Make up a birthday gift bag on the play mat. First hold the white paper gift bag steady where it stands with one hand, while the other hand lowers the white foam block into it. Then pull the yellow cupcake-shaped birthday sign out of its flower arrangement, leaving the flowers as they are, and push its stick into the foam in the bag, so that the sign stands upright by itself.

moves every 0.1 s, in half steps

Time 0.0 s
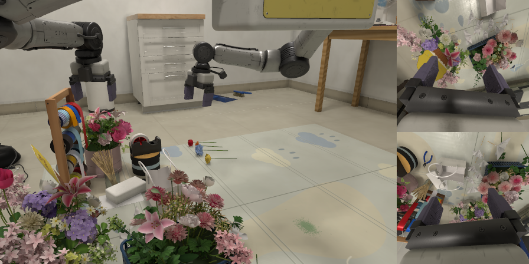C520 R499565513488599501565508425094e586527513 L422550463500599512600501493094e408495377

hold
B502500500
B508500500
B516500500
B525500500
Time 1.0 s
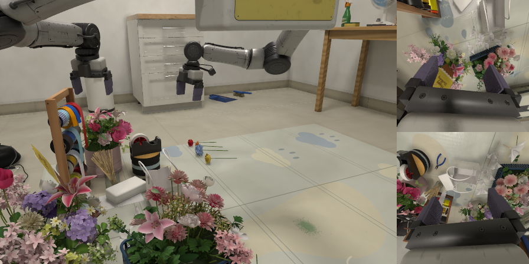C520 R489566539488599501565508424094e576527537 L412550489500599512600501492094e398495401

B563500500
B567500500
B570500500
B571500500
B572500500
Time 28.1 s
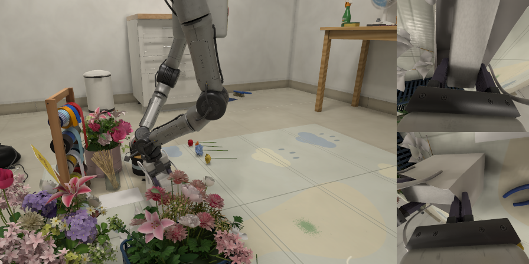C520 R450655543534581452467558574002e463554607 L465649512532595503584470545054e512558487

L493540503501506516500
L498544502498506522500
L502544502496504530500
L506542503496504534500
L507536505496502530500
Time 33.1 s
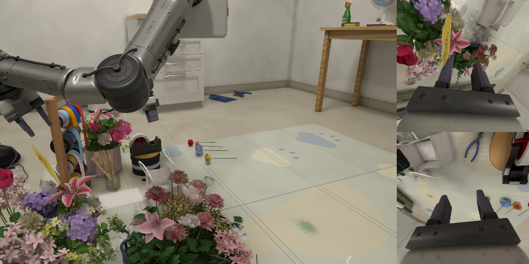C520 R445605586525593473462535586053e460518660 L392564433531591527575459553040e459529408

R503488517504500501500 L476528477e477478492
R503496507 L486524487e485486495
L493516495e493494497
L496506499500500500500
hold
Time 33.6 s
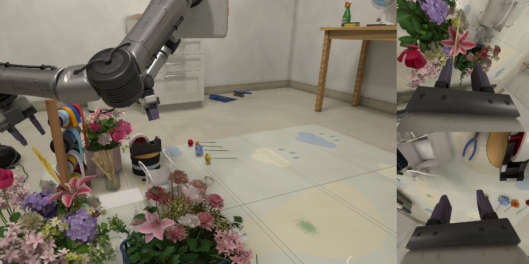C520 R445604587525594475462533586053e461517662 L389569431531591527574459553040e456525407

hold
hold
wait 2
L500502502
hold
hold
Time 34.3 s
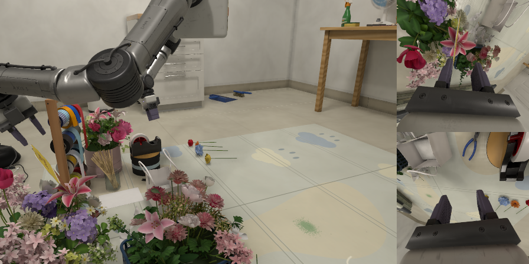C520 R445604587525594475462533586053e461517662 L389569431531591527574459553040e456526407

hold
L496530499500502500500e494494497
L494560499502504502500e491498502
L500566502502504502500
L506558509500502500460
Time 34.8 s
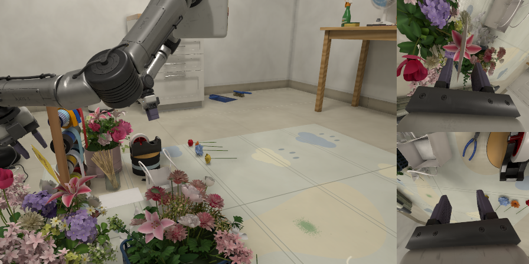C520 R445604587525594475462534586053e461517662 L388578431531591527576459551040e455526408

L514554513
R500500500 L514548513
L509528508500500502500
hold
L498500498
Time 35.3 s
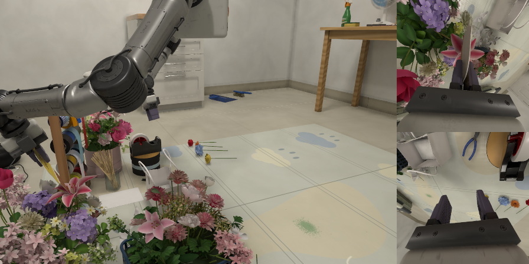C520 R445604587525594475462534586053e461517662 L391588434531591527576460551003e456530411

hold
hold
L500500502
hold
hold
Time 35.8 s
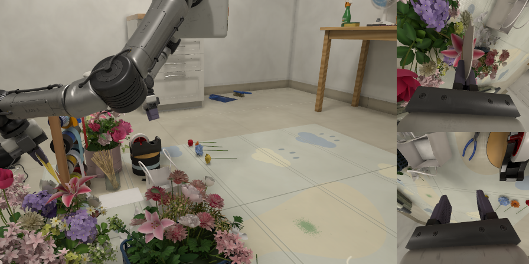C520 R445604587525594475462534586053e461517662 L391588434531591527576459551000e456530411

L504464503
L507426505
L509408504
L510408502e508466467
L509410504e504450458
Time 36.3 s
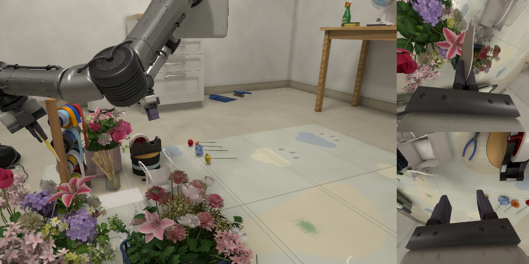C520 R445604587525594475462534586053e461517662 L393568435531591526576460551000e458524405

L509408506e498436455
L511404506e496432457
L513400505e496424457
L513398505e496418458
L511396504e494420466
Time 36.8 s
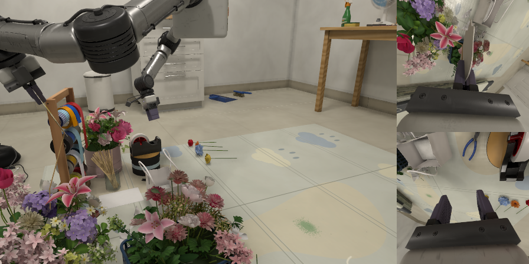C520 R445604587525594475462534586053e461517662 L396542436530592526576460551000e457505393

L511396506e495426473
L513396508e496434479
L514400511502502498500e493438484
L515406517500506498500e490440488
L524426537500516498500e480458498
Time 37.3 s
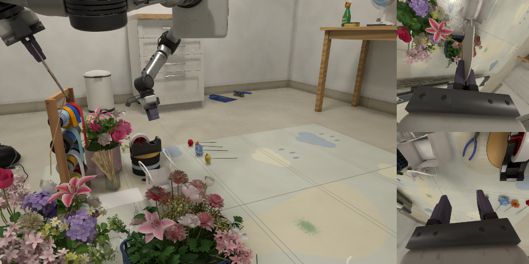C520 R445605587525593475462534586053e461517662 L400518439531591526577459549000e456487388

L531448561500526498500e470472507
L538472578499534496500e459480515
L543484587499538496500e452480519
L547498586499542496500e449482523
L552510581501544496500e448484527
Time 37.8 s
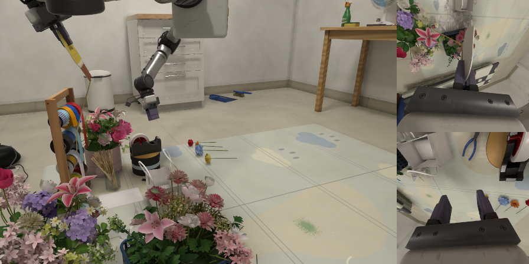C520 R445604587525594475462533586053e461517662 L411511461541590512588457520000e445481392

L555522575501546496500e445484532
L557528574499546496500e440486538
L557532574499546496500e434500549
L555532573501546496500e430500558
L557532576501546496500e427506566
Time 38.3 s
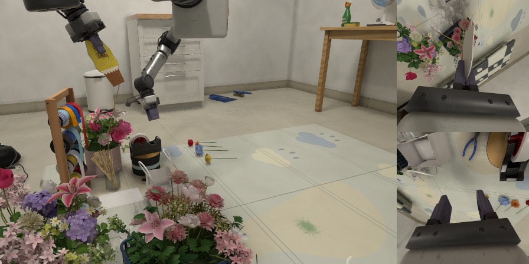C520 R445604587525594475462533586053e461517662 L427518480545589492587454483000e429479403

L555532573498546498500e420496581
L555532573499546496500e421510593
L555530573499544496500e425510608
L555532573499544496500e428506621
L555532573499546496500e435512628
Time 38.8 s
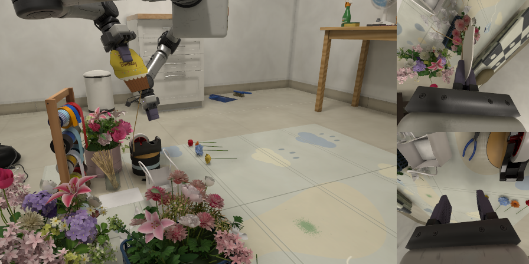C520 R445605587525594475462533586053e461516662 L442527500540587472571451450000e408480429

L553532573501546496500
L553530573501544496500e461520643
L554530571499544496500e467504644
L550528568499542496500
L542524559500536498500
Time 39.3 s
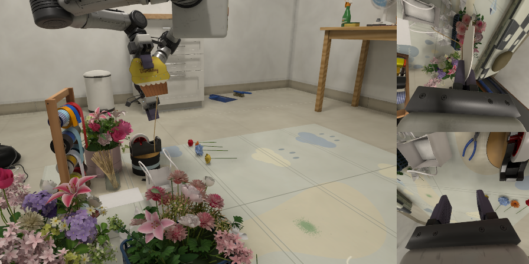C520 R445604587525594475462533586053e461517662 L456535519529585457543448426000e398485467

L534520545500528498500
L523514529500518498500
L513508517500510498500
L505502507500506500500
L500500502
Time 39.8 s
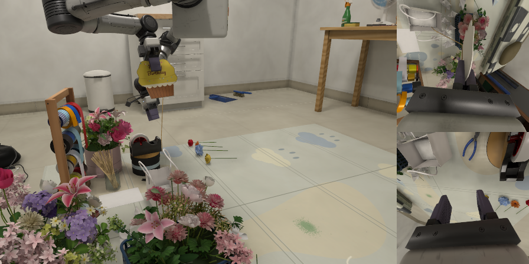C520 R445604587525594475462534586053e461517662 L460538524524585453533448422000e399488482

hold
hold
L500544500
L500590500
L500612500
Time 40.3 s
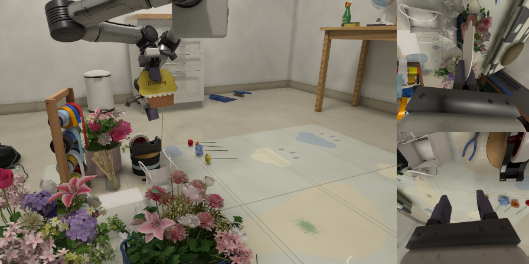C520 R445604587525594475462533586053e461517662 L460547524524585453533448422000e400494482

L500610500500498500500
L500610500
L500608500
L500606500
L500600500
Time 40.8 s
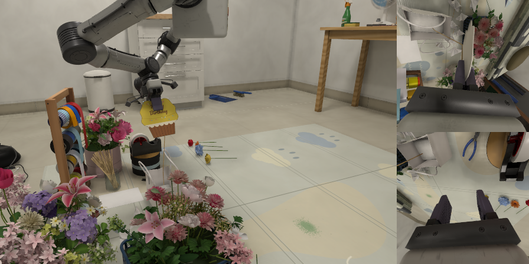C520 R445604587525594475462533586053e461517662 L460579524524585453534447422000e407510482

L500582500502500498500
L500562500
L498548500
L498544502e513518508
L500546500e513518508
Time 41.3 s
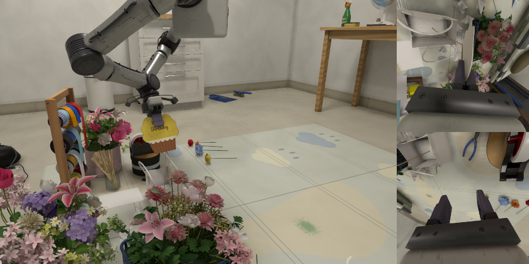C520 R445604587525594475462533586053e461517662 L460594525525585453533447422000e412518482

L500542500
L502528498
hold
hold
hold
hold
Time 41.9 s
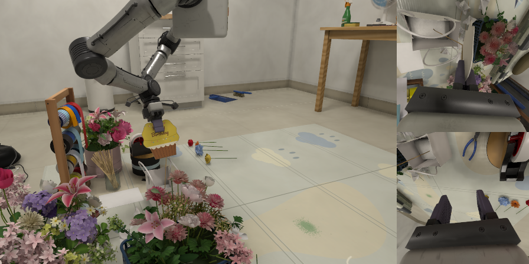C520 R445604587525594475462534586053e461517662 L460599524525585454533448422000e413521483

hold
hold
L500500500500500502536
hold
hold
hold
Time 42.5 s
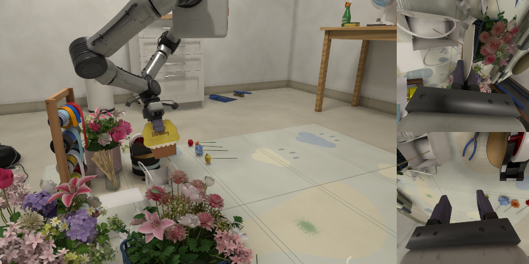C520 R445604587525594475462533586053e461517662 L460599524524585454533448422008e413521483

hold
hold
hold
hold
L497496504
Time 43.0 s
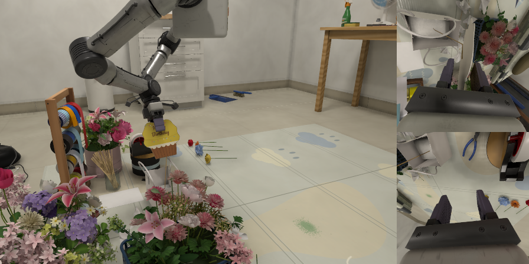C520 R445604587525594475462534586053e461517662 L460599524524585454534448422036e413521483

L490468519
L481436535
L475420544
L475418546e477454526
L477416547e478452528
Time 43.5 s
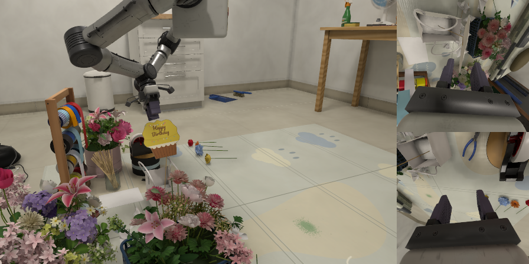C520 R445604587525594475462533586053e461517662 L455581534524585454534448421036e409513487

L478420543e483454527
L487448528e489470516
hold
L500500500
hold
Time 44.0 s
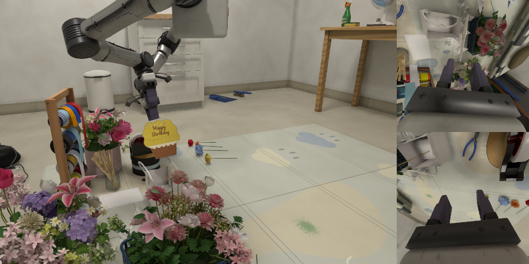C520 R445604587525594475462534586053e461517662 L452572539524585454534448422036e407507491

hold
hold
hold
hold
hold
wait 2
